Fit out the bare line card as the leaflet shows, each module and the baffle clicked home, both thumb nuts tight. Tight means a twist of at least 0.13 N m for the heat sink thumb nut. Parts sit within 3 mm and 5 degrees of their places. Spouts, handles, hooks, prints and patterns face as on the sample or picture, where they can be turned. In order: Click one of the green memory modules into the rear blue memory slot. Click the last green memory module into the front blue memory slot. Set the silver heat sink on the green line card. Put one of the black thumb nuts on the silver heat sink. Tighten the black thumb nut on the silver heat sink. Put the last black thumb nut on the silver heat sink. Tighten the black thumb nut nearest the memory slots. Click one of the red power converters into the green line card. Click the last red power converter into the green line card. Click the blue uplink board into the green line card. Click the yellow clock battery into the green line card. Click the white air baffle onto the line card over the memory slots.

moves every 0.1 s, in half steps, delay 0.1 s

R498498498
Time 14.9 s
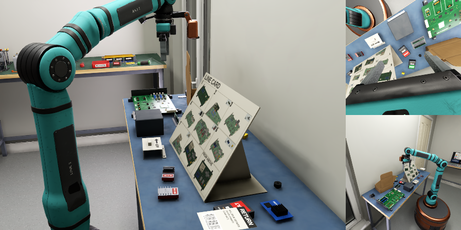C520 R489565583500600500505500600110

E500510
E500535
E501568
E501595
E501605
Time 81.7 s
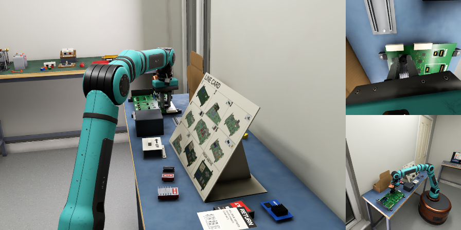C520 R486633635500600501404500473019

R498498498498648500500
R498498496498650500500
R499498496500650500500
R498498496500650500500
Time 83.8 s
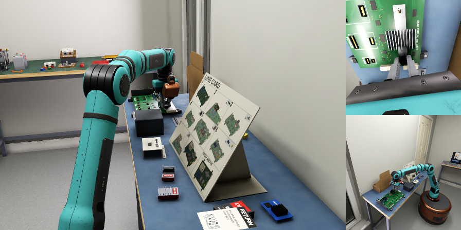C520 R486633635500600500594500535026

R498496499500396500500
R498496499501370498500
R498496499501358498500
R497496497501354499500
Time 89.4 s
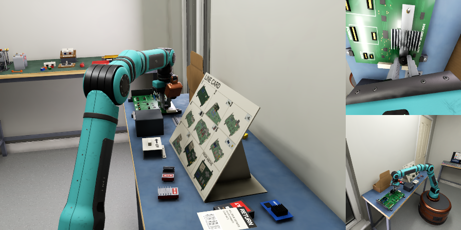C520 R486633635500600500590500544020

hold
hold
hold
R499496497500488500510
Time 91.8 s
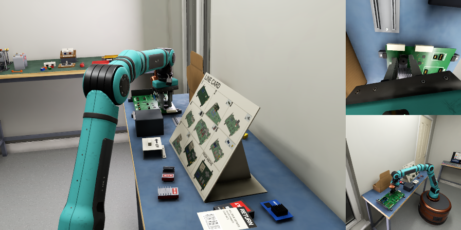C520 R486633635500600500416500446029

R499498499500352500500
R497496499500352500500
R497496499500354500500
R498496498500354500500
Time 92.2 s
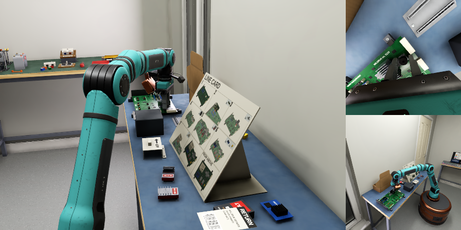C520 R486633635500600500483500401029

R498496498500358500500
R499498498500380500500
R499496497500408500500
R498498499500442500500
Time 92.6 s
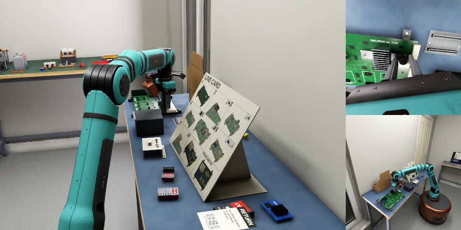C520 R486633635500600500558500418029

R499496499500474500483
R497498497500514500500
R497496497500552500500
R497496497499592499500
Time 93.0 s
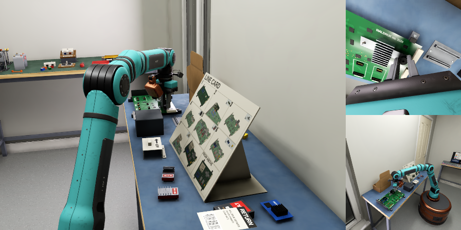C520 R486633635500600500574501433020

R497496497500622500500
R500496497500640500490
R499496497500646500500
R499496498500648500500
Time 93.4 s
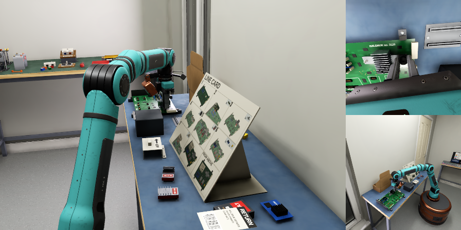C520 R486633635500600500525500403020

R498496498500648500500
R498496498500648500500
R499496498500648500500
R499496498500648500500
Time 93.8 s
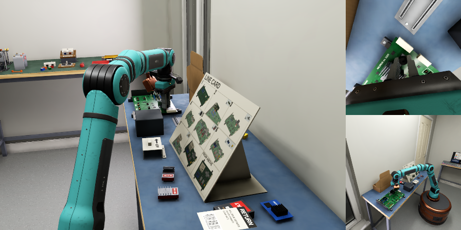C520 R486633635500600500446500416020

R499496499500648500500
R499496497500650500500
R499496497500650500500
R498496498500650500500
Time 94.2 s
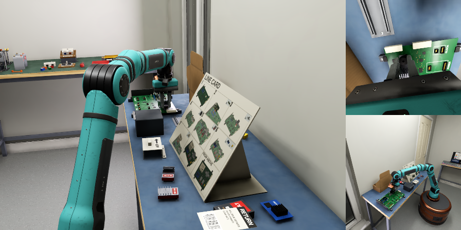C520 R486633635500600500401500484020

R498496498500648500500
R499498498500648500500
R499498498500648500500
R499498498500648500500
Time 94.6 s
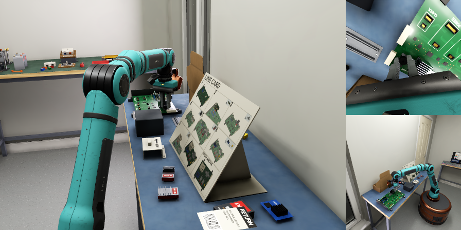C520 R486633635500600500422500562020

R500496497500648500500
R499498497500648500500
R499498498500650500500
R500498498500650500500
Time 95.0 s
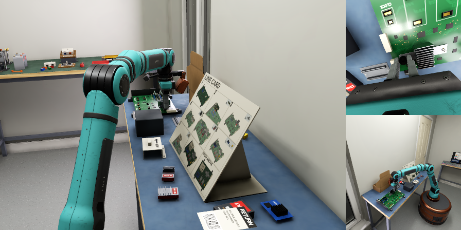C520 R486633635500600500493500600020

R500496498500648500500
R499496498502648499500
R499498498502640499500
R500498497501602499500
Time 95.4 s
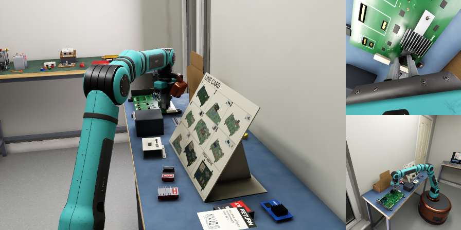C520 R486633635499600500569501572020

R500496497500558500500
hold
hold
hold
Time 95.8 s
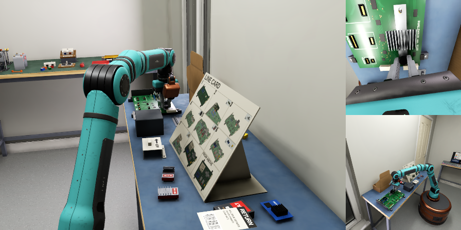C520 R486633635499600500594501535020

hold
R499496497501488498510
R499496497501470498509
R499496497501432498500
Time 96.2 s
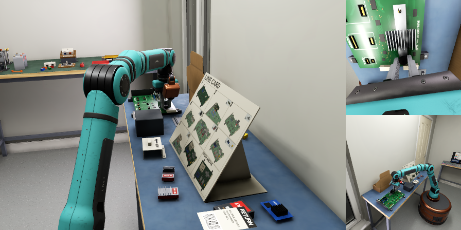C520 R486633635500600500593500537030

R499498497500396500500
R498498499500370500500
R498498499500358500500
R497498497500354500500
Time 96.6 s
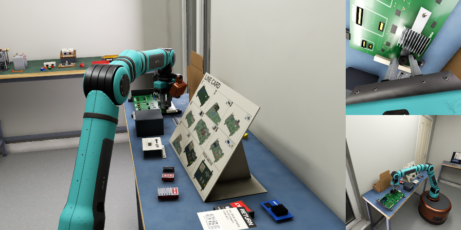C520 R486633634500600500559500581029

R496498498500352500500
R497496499500352500500
R498496498502354500500
R498496498502354500500
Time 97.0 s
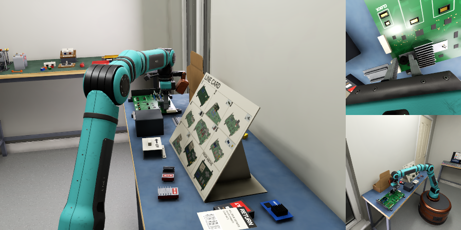C520 R486633634500600499481501598029

R499498498502354501500
R498496499500352500500
R498498499500352500500
R499496498502352499500
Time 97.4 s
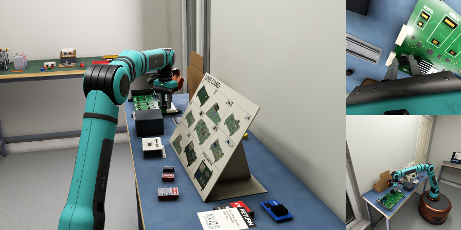C520 R486633634500600500415500553029

R499496498502354499500
R498496499502354500500
R498498498500354500500
R498498498500354500500
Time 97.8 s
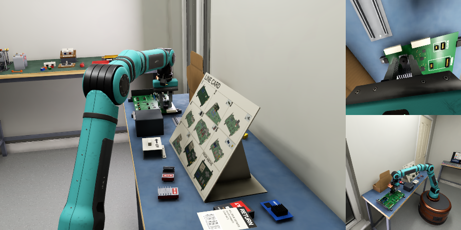C520 R486633635500600500403501474029

R499496497500354500500
R498496499500352500500
R499496499500352500500
R497498499498352501500
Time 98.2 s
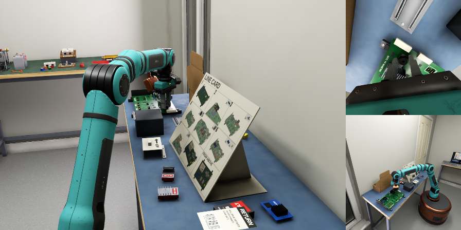C520 R486633634500600501454501411029

R497498499498354501500
R498498498500354500500
R498496498500358500500
R499496498500380500500
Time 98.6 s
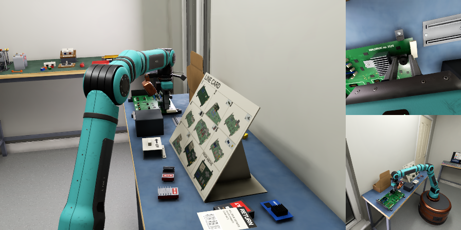C520 R486633635500600500533500406029

R499496497500408500500
R498498499500442500500
R499496499500474500483
R497496497500514500500
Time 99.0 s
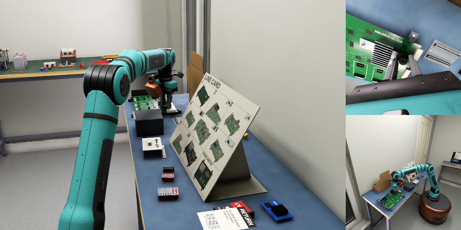C520 R486633634499600500575500434029

R497496497500552500500
R497496497500592500500
R497496497500622500500
R500496497500640500492
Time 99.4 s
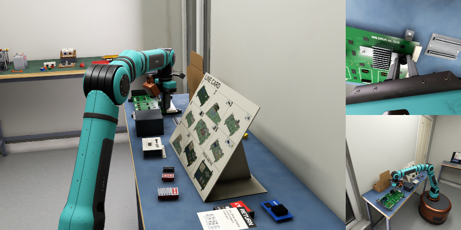C520 R486633635499600500552500415019

R499496497500648500500
R499496498500650500500
R498496498500650500500
R498496498498650500500
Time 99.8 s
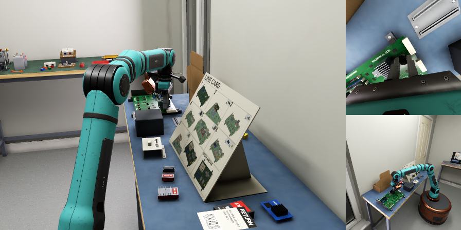C520 R486633635500600501474500404019

R499496498498650501500
R499496498500650500500
R499496499500650500500
R499496497500650500500
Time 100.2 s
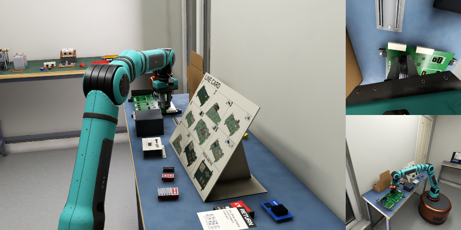C520 R486633635500600500411500455019

R499496497500650500500
R498496498500648500500
R500496498500648500500
R499496498500648500500
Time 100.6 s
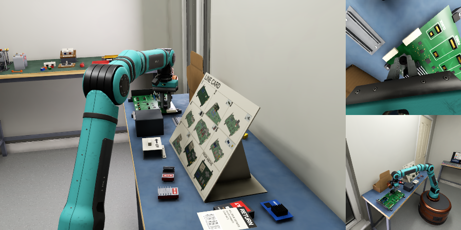C520 R486633635500600500407500536019

R499496498500650500500
R499496498499650498500
R500496497498650499500
R499496497498650499500
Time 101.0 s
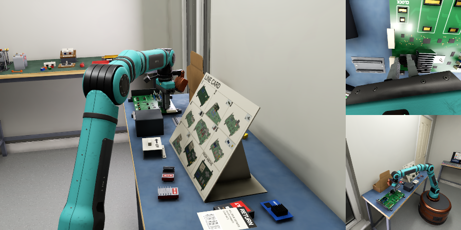C520 R486633635500600500464500593019

R499496498498650499500
R500496498498650500500
R500496498498650500500
R499496496498650501500
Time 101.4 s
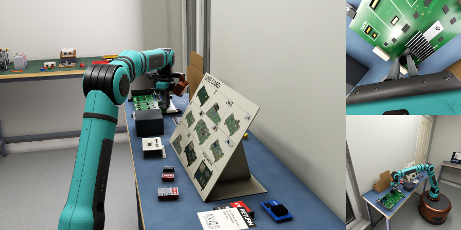C520 R486633635500600500545500589019

R501496497500652500500
R500496497500650500500
R499496497500616500500
R499496497500570500500
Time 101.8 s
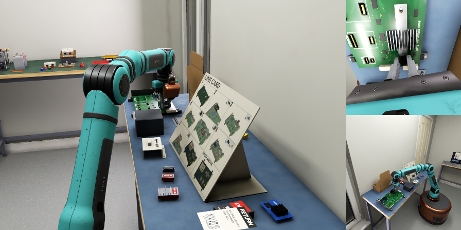C520 R486633634500600500596500528020

R498496500500532500500
hold
hold
hold
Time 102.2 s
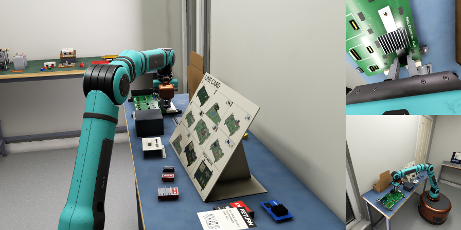C520 R486633634500600500600500508021

R498496498500502500510
hold
hold
hold
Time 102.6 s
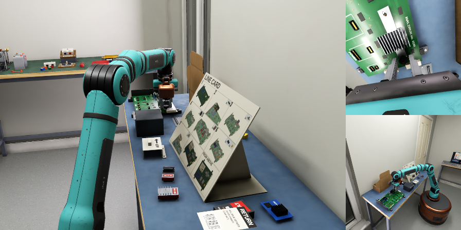C520 R486633634500600500600500508031

R498490500
R498470498
R498450496500490500500
R499438488500468502500
R502444480500442504500
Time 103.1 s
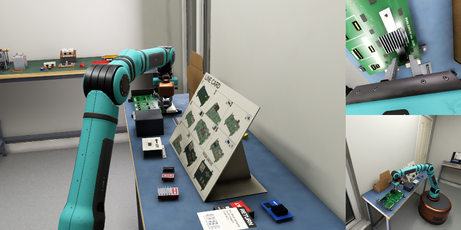C520 R486630634500600500600500508031

R502460472501422506500
R503476468501410506506
R503486467500406506500
R503490466497404505500
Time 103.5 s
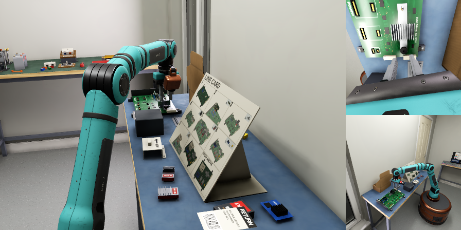C520 R486623631497600499590503544037

R502492465497404505500
R502492464496402504500
R501490465497402505500
R503490465496404505500
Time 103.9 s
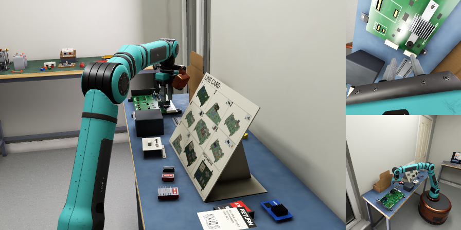C520 R487622626495600496554506584037

R506492464495404504500
R508492466494404502500
R511494468494404503500
R513494470494404502500
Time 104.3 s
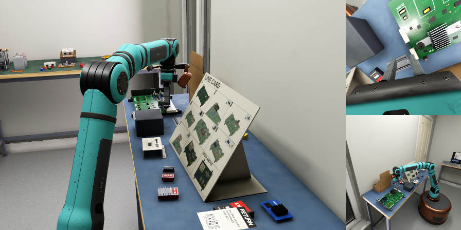C520 R489621620497599490496510599037

R517496470494404503500
R521498472493404502500
R524500473493404501500
R528500475493404501500
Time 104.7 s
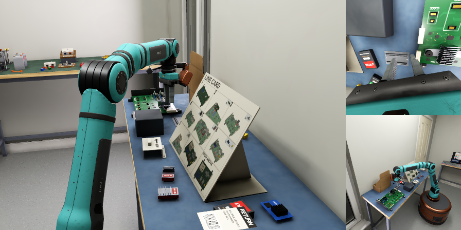C520 R491621616501599486451512586037

R531500476492404501500
R534500477492404500500
R536504478490404500500
R537506479490404499500
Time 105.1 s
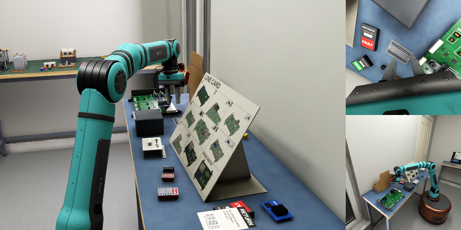C520 R496621612508598485414515548037

R540506482490404497500
R541506484491404496500
R543506486491404495500
R545506486490404494500
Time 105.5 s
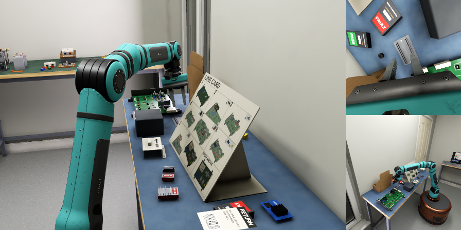C520 R503623609517598486402517496037

R545508486491404494500
R546508488492404493500
R544508488493404492500
R542510492495404489500
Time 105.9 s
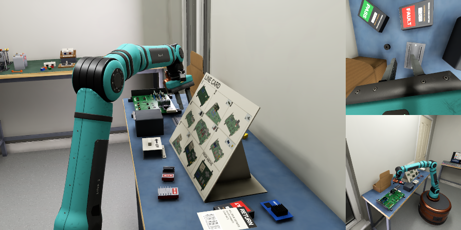C520 R510625607526596493418518445037

R539514495497404489500
R540514495498404488500
R537516495498404489500
R534518498499406487500
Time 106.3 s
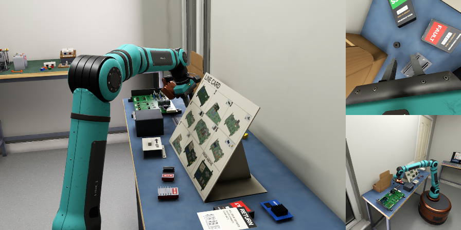C520 R517627606532595507459520411037

R531520499498408488500
R528518500500416490500
R522514499502432492500
R514510499503454494500
